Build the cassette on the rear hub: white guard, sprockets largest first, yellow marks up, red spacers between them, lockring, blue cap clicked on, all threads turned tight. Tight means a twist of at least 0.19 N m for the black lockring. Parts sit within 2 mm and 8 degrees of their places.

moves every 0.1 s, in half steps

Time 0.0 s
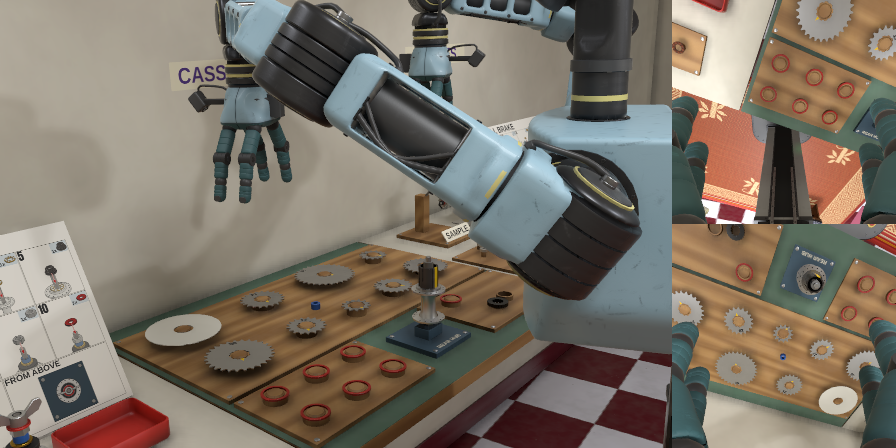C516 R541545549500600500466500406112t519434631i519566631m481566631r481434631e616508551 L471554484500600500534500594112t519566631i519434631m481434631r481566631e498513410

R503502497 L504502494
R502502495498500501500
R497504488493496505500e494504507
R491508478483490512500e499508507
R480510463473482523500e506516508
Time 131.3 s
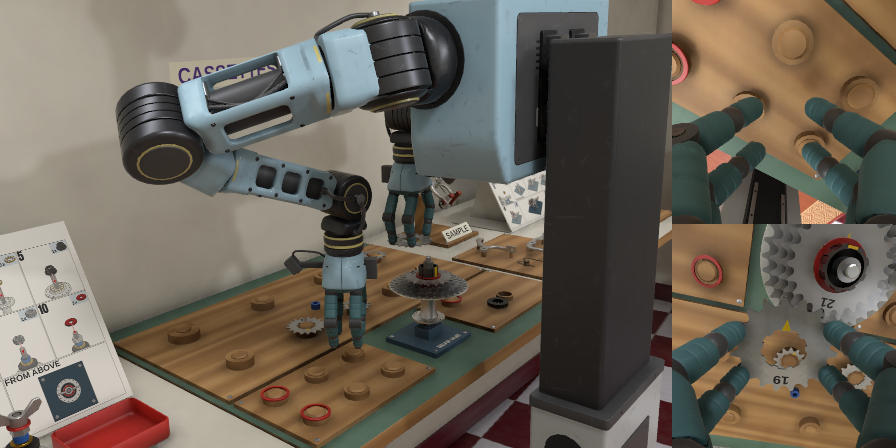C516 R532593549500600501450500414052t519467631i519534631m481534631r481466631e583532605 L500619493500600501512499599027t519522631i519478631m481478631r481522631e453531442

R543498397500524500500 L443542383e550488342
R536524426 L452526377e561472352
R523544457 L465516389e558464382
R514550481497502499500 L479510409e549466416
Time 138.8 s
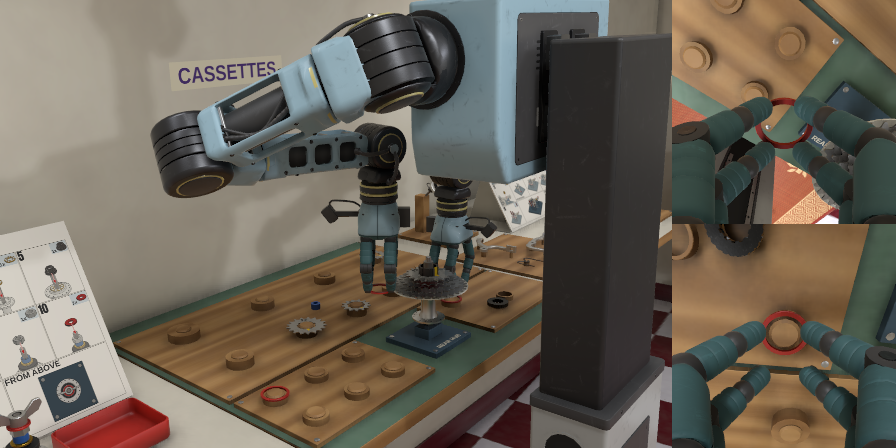C516 R553625571500600500442500419024t519480631i519520631m481520631r481481631e613534604 L517601514499600500511500599014t520514631i519484631m481485631r481514631e457541465

L590442588
Ri500501500m500501500r500499500 L595454590
L594466588
L580490575
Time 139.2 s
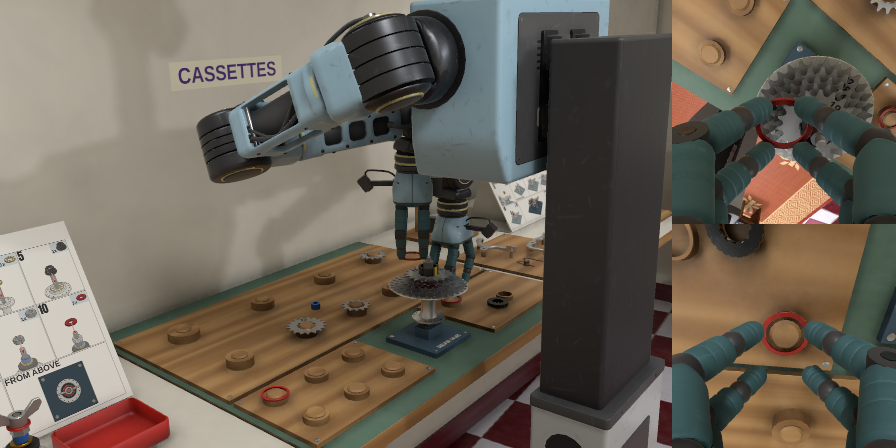C516 R554625571500600500442500419026t519479631i519521631m481521631r481479631e613534604 L532593529499600499511501599014t520514631i519484631m481485631r481514631e467542488

L559512555
L535534531
L516546513
L504538500
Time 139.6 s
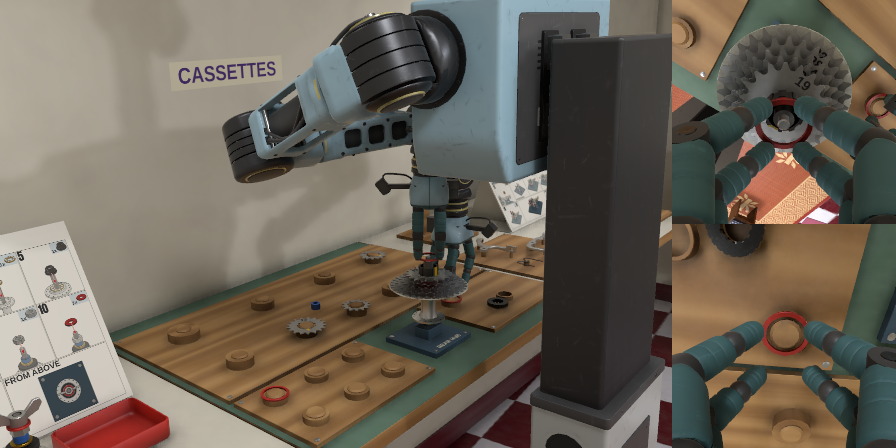C516 R554625571500600500442500419026t519479631i519521631m481521631r481479631e613534604 L538598535499600500511501599014t520514631i519484631m481485631r481514631e474544495

hold
hold
hold
hold
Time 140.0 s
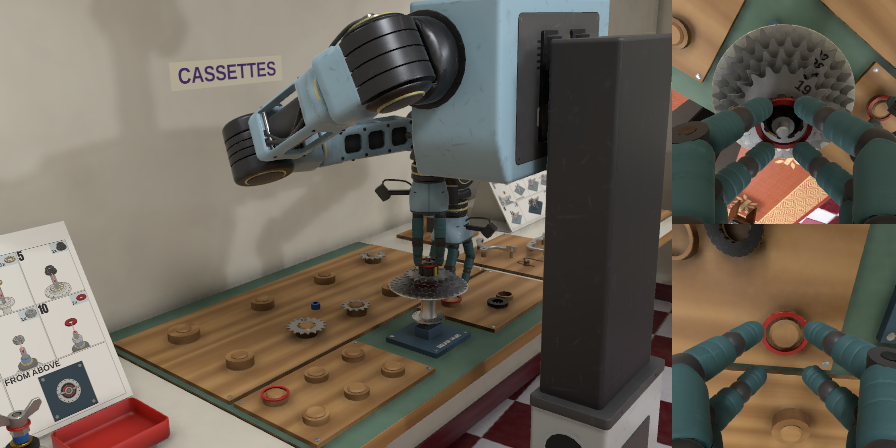C516 R554625571500600500442500419026t519479631i519521631m481521631r481479631e613534604 L538600535500600500512500599014t520514631i519484631m481485631r481514631e474544495

hold
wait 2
R502502495 L498500494
R501502493
hold
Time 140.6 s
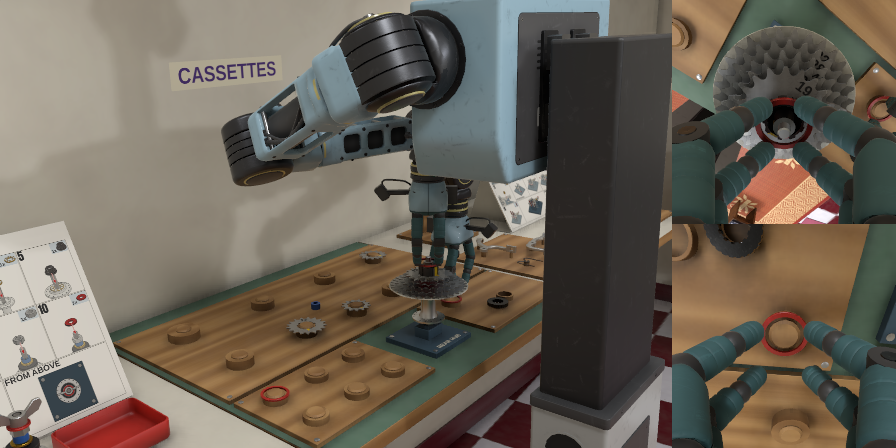C516 R554625571500600500442500419026t519479631i519521631m481521631r481479631e613534604 L538600534500600500512500599014t520514631i519484631m481485631r481514631e474544495

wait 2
R501502497
hold
L503504497
L503506497
L505508496
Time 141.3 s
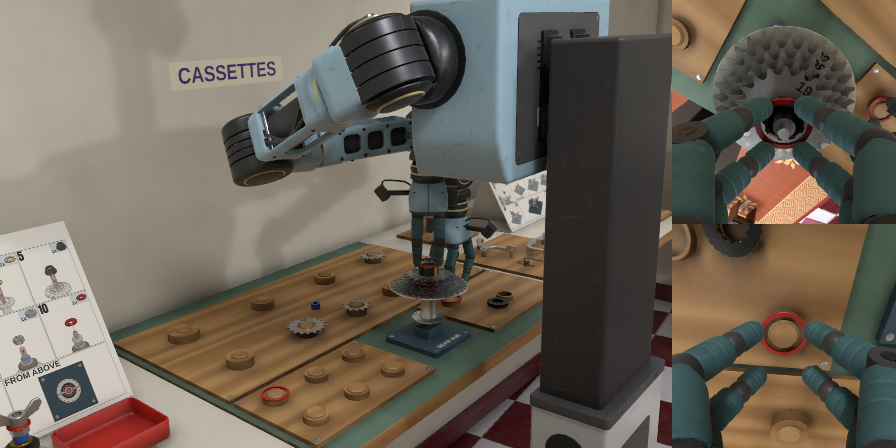C516 R553625571500600500442500419026t519479631i519521631m481521631r481479631e613534604 L538600534500600500512500599014t520514631i519484631m481485631r481514631e474544495

L502508495
L502508495
L502506495
L505504496
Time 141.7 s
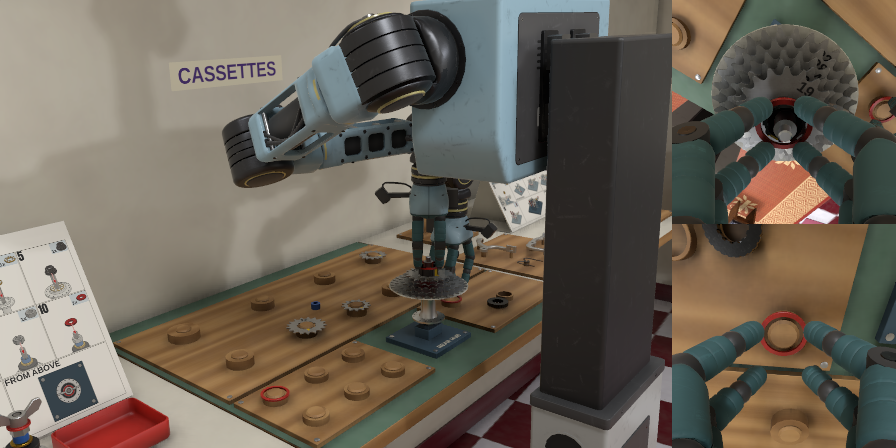C516 R553625571500600500442500419026t519479631i519521631m481521631r481479631e613534604 L538601534500600500512500599014t520514631i519484631m481485631r481514631e474545494

L504502498
L503502501
L498502501
L497502499
